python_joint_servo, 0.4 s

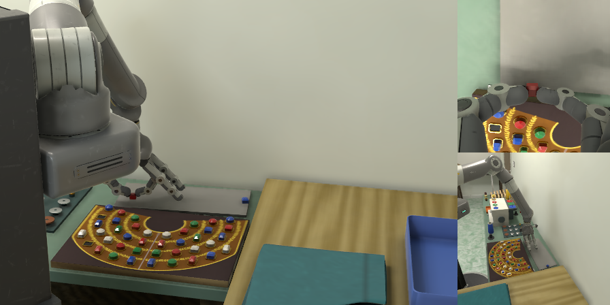R joints -63 71 -26 89 37 35 49, 478 389 39, 4 -3 -100, 71 -71 5, 10, tips 0 -20 158, 30 120 161, 0 14 160, -30 120 161. Torso joints 899. Base. Camera -590 -1088 892, 64 67 -37, 73 -68 2
arm.servo_j([-1.105, 1.245, -0.446, 1.546, 0.644, 0.617, 0.849])
arm.gripper.move(0.010)
arm.move_thumb(0.000, -0.020, 0.158)
arm.move_index(0.030, 0.120, 0.161)
arm.move_middle(0.000, 0.014, 0.160)
arm.move_ring(-0.030, 0.120, 0.161)
torso.move(0.899)
base.move(0.000, 0.000, 0.000)

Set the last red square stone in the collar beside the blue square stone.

arm.servo_j([-1.223, 1.103, -0.413, 1.826, 0.777, 0.477, 0.961])
arm.gripper.move(0.008)
arm.move_thumb(0.000, -0.019, 0.157)
arm.move_index(0.030, 0.118, 0.162)
arm.move_middle(0.000, 0.012, 0.160)
